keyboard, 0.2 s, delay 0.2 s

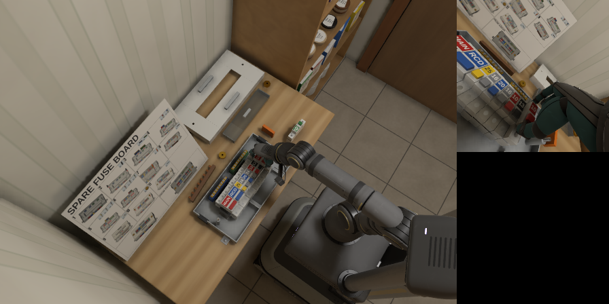R 133 1206 449, 0 100 2, -81 -1 59, 26, tips 13 12 104, 13 64 105, 6 37 53. Base. Camera 1290, 2 93 37, 100 -3 0

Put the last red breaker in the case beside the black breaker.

> f8 s1 x16
